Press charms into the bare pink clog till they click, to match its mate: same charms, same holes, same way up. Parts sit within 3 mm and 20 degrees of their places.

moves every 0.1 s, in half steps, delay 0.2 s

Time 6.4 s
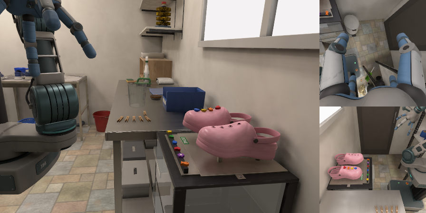C516 R443502354531587462425498434161t500407658i593500658m500593658r407500658e401484428

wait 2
Re491512504
Re487520505
Re485522499
Re482520493
Re479520488
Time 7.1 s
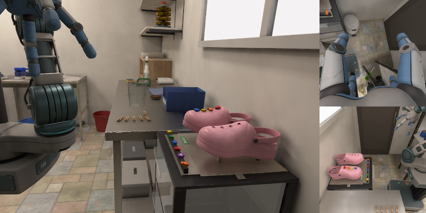C516 R443502354530587462425498434161t500407658i593500658m500593658r407500658e399487428

R500500502t500503500i497500500m500497500r503500500e479518486
R504502518498494500500t500512500i488500500m500488500r512500500e484516501
R510504539497488505500e491512524
R516506566494478509500t500511499i489500499m500489499r511500499
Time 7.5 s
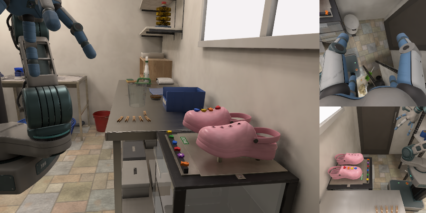C516 R443502354530587462425497434161t500409658i591500658m500591658r409500658e396490428

R520508584493470514500t500511499i490500499m500490499r510500499
R520510596494458520500t500512500i489500500m500489500r511500500
R518510607496450521500t500513500i488500500m500488500r512500500
R514512607500442518500t500513500i488500500m500488500r512500500
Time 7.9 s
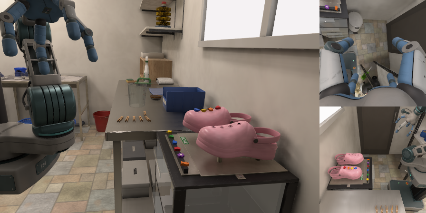C516 R447504369530588463439488422133t500425657i577500657m500577657r423500657e394492439

R512512606506436517500t500512500i488500500m500488500r512500500
R507510603509430514500t500512500i488500500m500488500r512500500
R507510601512428510500t500512500i488500500m500488500r512500500
R500512600514428507500t500512500i488500500m500488500r512500500
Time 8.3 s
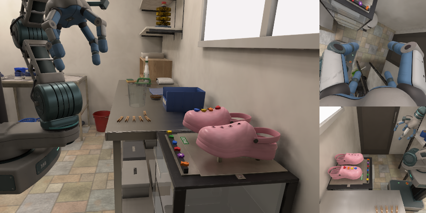C516 R450506392530592476479482404103t500441657i563500657m500563657r437500658e383492438

R499512600511428506500t500512500i488500500m500488500r512500500
R495512603507430503500t500512500i488500500m500488500r512500500
R492512608500432500500t500512500i488500500m500488500r512500500
R487512613493436495500t500512500i488500500m500488500r512500500
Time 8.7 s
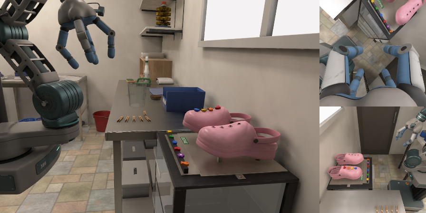C516 R450509414532595499531488406074t500456657i549500658m500549658r451500658e374493422

R485512613486440493500t500512500i488500500m500488500r512500500
R481510606484450493500t500511500i488500500m500488500r512500500
R480510592485462495500t500505500i487500500m500487500r513500500
R484508571491474496500t500502499i496500499m500496499r504500499
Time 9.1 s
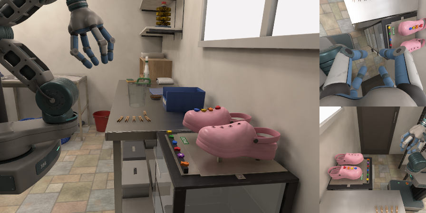C516 R447511437533594505569480430045t500471658i535500658m500535658r465500658e368492423

R488506551496482499500t500513495i482500492m500482492r518500492e495490507
R496502527500490500500t500503499i494500498m500494498r506500498e505494493
Rt500511495i481500491m500481491r519500491e504498491
R501500504t500494503i506500504m500506504r494500504
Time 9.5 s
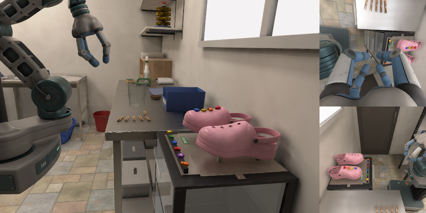C516 R444513450534594504579474445021t500481655i521500654m500521654r479500654e365489428

Rt500502500i498500500m500498500r502500500
R500500500t500493504i510500506m500510506r490500506
Ri506500503m500506503r494500503
Re506502491
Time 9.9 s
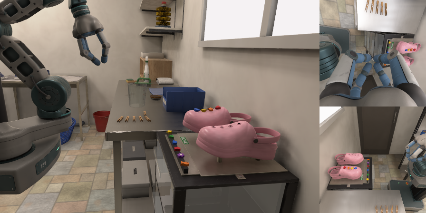C516 R444513451534594505579474445017t500481656i517500654m500517654r483500654e365489427

hold
Re507500492
hold
hold
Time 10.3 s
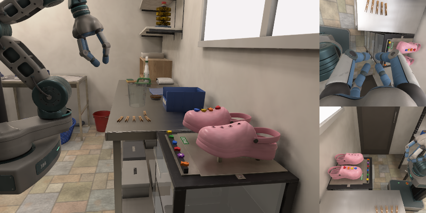C516 R444513451534594505579474445027t500477658i523500657m500523657r477500657e366489425

hold
B500500494
B500500481
B500500464
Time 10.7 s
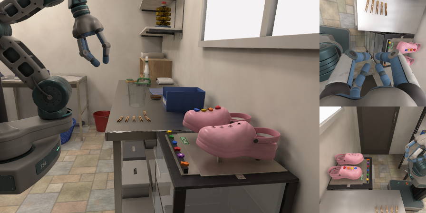C516 R444513451534594505579474445027t500477658i523500657m500523657r477500657e367489425

B500500450
R502500498 B500500440
B500500435
B500500432
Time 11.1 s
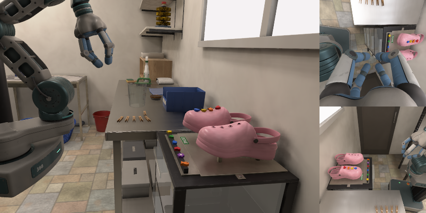C516 R451513439534594500570474434027t500477658i523500657m500523657r477500657e370489424

B500500433
B500500438
B500500448
R500500500 B500500460
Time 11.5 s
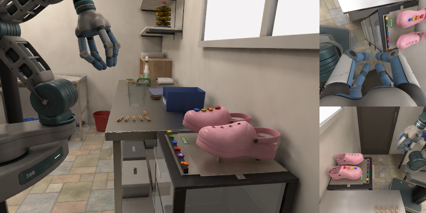C516 R456513421534594493555475421027t500477658i523500657m500523657r477500657e374489423

B500500474
B501500489
R498500502 B507500499
B520500502
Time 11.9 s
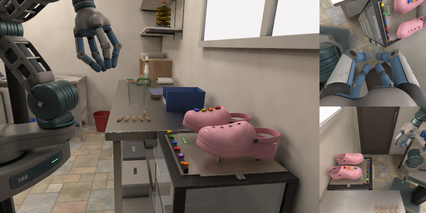C516 R458513412533594490548475416028t500477658i523500657m500523657r477500657e376489422

B534500502
B546500501
B553500501
B556500501
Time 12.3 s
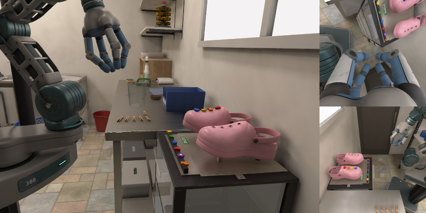C516 R470513408533594490548474416028t500477658i523500657m500523657r477500657e389489417

B555500501
B549500501
B540500500
B527500500
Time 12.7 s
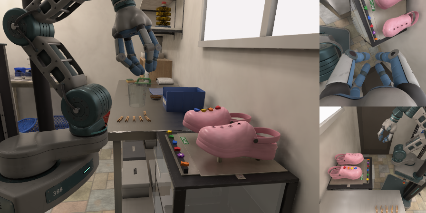C516 R493513399533594490549475416028t500477658i523500657m500523657r477500657e411489408

B512500501
B502500508
B499500523
B500500542
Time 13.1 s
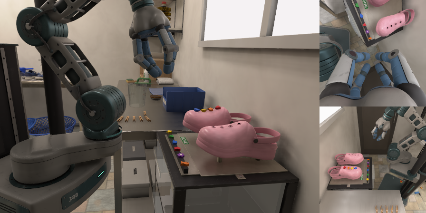C516 R500513397533594491549475417028t500477658i523500657m500523657r477500657e418489405

R502500502 B500500555
B500500560
B500500556
B500500546
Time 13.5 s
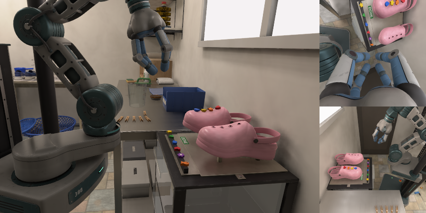C516 R497513411534594496562474425028t500477658i523500657m500523657r477500657e415489407

B500500530
B500500512
R502500498
hold
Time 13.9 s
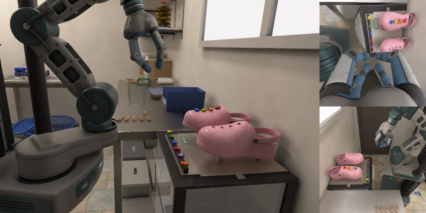C516 R493513420534594499569474432028t500477658i523500657m500523657r477500657e412489408

hold
hold
hold
hold
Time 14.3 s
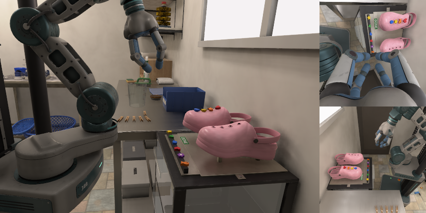C516 R494513420534594499569474432028t500477658i523500657m500523657r477500657e413489407

R507506505
R524520515504498501500e508490511
R545540531509496504500e516478519
R563562540511496506500e525468530
R574586540511496504500e530466537
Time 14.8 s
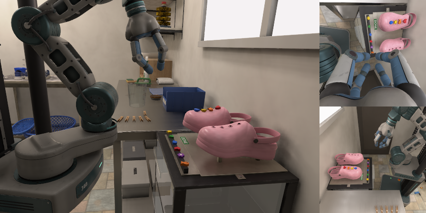C516 R497516422533594501569476432028t500477658i523500657m500523657r477500657e415487410

R576610529510498500500e535466540
R566628513506502499500e537468539
R549640492500504498500e538472535
R527642474493504497500e537480529
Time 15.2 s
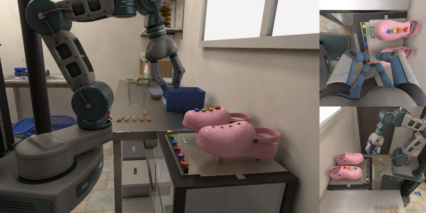C516 R513536429530595509571484432028t500477658i523500657m500523657r477500657e423479418

R506632462489502496500e531486522
R489612459487500497500e524492515
R482584465487500499500e519496510
R484554475492500500500
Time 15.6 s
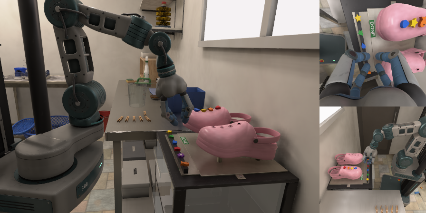C516 R517565424530595504570481431028t500477658i523500657m500523657r477500657e431476422

R491524488496500499500
hold
R500500500
hold
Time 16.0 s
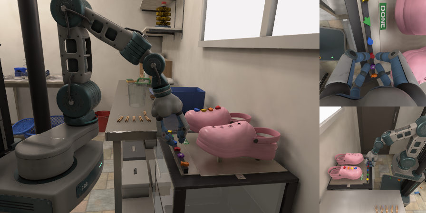C516 R515574419531595499570477432028t500477658i523500657m500523657r477500657e432476423

hold
R506508499499500513500
R512514500499500523500
R516520499500500529500
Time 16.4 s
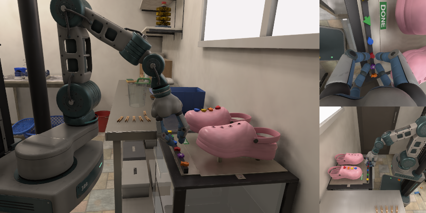C516 R515575419528596499570479432028t500477658i523500657m500523657r477500657e435476423

R512520498502500528500
R508520498502500528500
R506520499501500526500
R504516499499500516500
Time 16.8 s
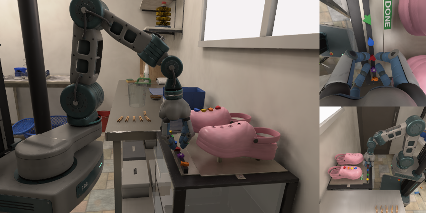C516 R517579419507600499573494432028t500477658i523500657m500523657r477500657e450477421

R502512498t500506500i495500500m500495500r505500500
R500508498
R500504500t500506500i495500500m500495500r505500500
R500502500t500506500i495500500m500495500r505500500
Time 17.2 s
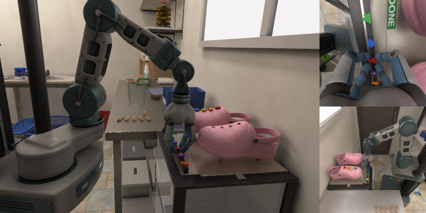C516 R517582419500600499574499432020t500481658i520500657m500520657r480500657e456478421

Rt500501499i495500500m500497500r505500500
Ri500500499m500500499r505500500
Rt500506497i494500497m500493497r505500497
Rt500511496i488500494m500488494r510500494
Rt500513494i483500491m500483491r514500491
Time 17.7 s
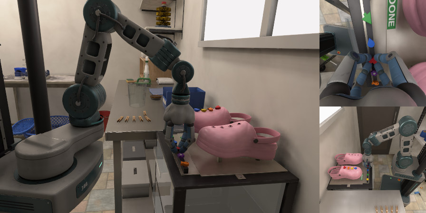C516 R517582419500600499574499432019t500482658i519500658m500519658r483500658e456478421

Ri484500492m500483492
hold
Rm500484492
R500498500
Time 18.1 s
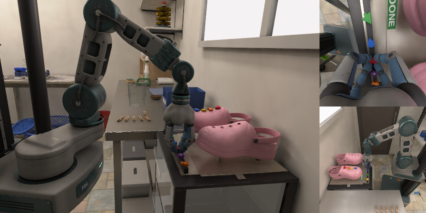C516 R517582419500600499574499433016t500483658i517500657m500518657r484500657e456478421

R500494500
R500486500
R500478500
R500466500501496496500
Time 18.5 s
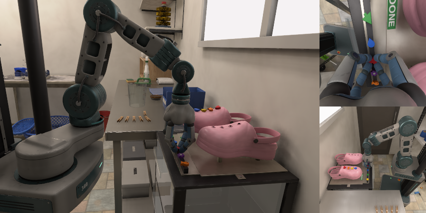C516 R517581419500600499574499433015t500484658i517500657m500518657r484500657e456478421

R502454500500484488500
R506440499497468476500
R512430498492452463500
R522428495486438460500
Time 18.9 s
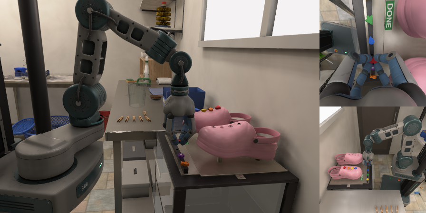C516 R518572419510600499581492442014t500484657i518500658m500517657r485500656e446476421

R535430493479426470500
R549436492474418481500
R559442490472416492500t500509496i482500490m501486493r512500494
R563450489469416498500t500506498m501486493
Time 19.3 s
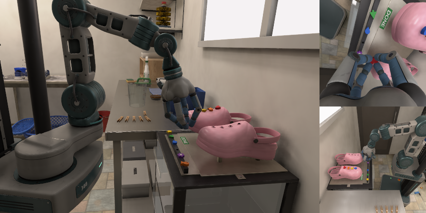C516 R526557417533594498594467492010t500488656i520500659m500516657r486500655e435476421

R569458488467416499500i480500489m501486492r510500495e554500497
R577466488467416499500m502486493r509500496
R583472487471416500500i479500489m502485492r508500496
R587482484478424501500t501504498m503485492
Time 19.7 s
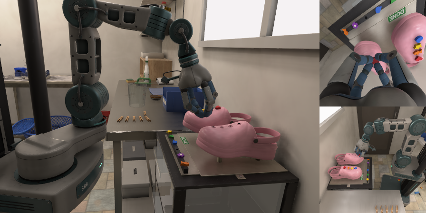C516 R540547415535593497578472555009t500489656i521500659m500517657r488500655e446476420

R583490485486438503500t501504498i479501489m503485492r508501496
R569494490493456506500t501503498i479501489m503485492r508501496
R555500491499476504500t501503498i478501488m504485492r508501496
R535502493t501503498i478501488m504485492r508501496
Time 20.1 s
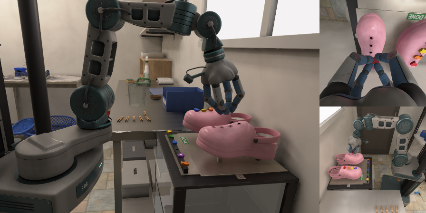C516 R557544412532595502545483587009t500489656i521500659m500517657r487500655e464478414

R514502497t501503499i478502488m504485492r508502496
Rt501501500i480502490m504487493r505502498
Rt501500500i483501491m504489494r502502499
Rt501501500i483501492m505489495r502502499
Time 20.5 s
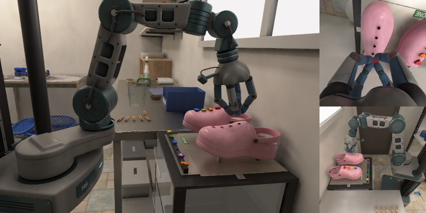C516 R562545411532595504542482589010t500489656i521500659m500517657r487500655e470479412

R498498500502502500500t501501500i483501492m505489495r503502499
R498498498504512501500t501501500i483501492m504488494r503502499
R499500496508524500500t501501500i483501492m504487494r503503499
R499500496510530500500i483501492m504487494r503503499
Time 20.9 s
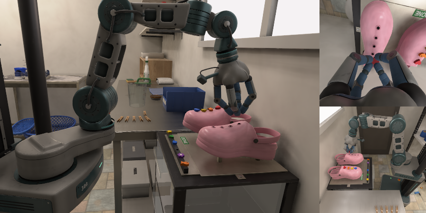C516 R562544411532595504545481587010t500488656i521500659m500518657r487500656e469479412

R499500496511530502500i483501492m504487494r503503499
R499500496511530502500t501502499i481501491m505487493r504503498
R499500494511530502500t501503498i479502489m505485492r506503497
R499498494511532502500t501504498i478502488m505484492r507503497
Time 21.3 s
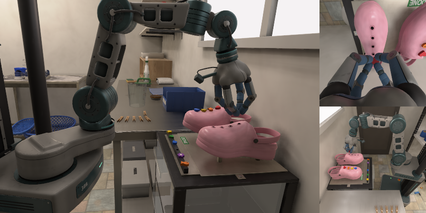C516 R562545410532595504563475573010t500488657i521500659m500517657r487500656e469479412

R499498494511530502500t501503498i478502488m505484492r506503497
R500500498506518501500t501503499i478502488m505484492r506504497
Rt501502499i478502488m506484492r506504497
Rt501500500i483501492m504489495r502504499
